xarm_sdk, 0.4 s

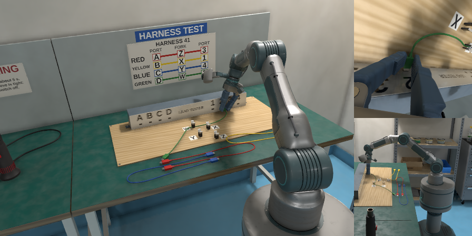R 696 -112 35, 2 33 -94, 3 94 33, 17. Base. Camera -435 517 679, 84 -28 -47, -35 -94 -7
arm.set_servo_cartesian([695.8, -111.9, 35.2, 160.5, 0.4, 178.1])
arm.set_gripper_position(156)
base.move(0.0, 0.0, 0.0)

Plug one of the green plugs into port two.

arm.set_servo_cartesian([708.2, -111.9, 36.1, 160.7, 0.9, 178.1])
arm.set_gripper_position(118)
base.move(-0.1, 0.0, 0.0)
